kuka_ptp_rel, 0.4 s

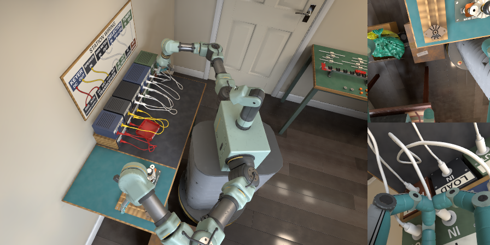R joints 96 91 -92 90 112 -94 21, 403 -642 116, 26 -10 -96, 96 12 25, 0, tips 0 0 131, 9 8 131, -8 4 130. L joints 120 49 -93 97 -118 136 -89, 458 281 311, 0 0 -100, 0 -100 0, 142, tips 0 82 147, 71 -41 147, -71 -41 147. Torso joints 263. Base. Camera 353 513 1190, -7 -56 -83, -100 5 5

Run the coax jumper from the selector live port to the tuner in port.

R: PTP_REL {A1 -0.99, A2 5.64, A3 -1.67, A4 7.79, A5 -11.14, A6 15.34, A7 -2.59}
R: GRIP(8.9)
L: PTP_REL {A1 -0.04, A2 -0.08, A3 -0.03, A4 -0.13, A5 -0.01, A6 -0.03, A7 -0.05}
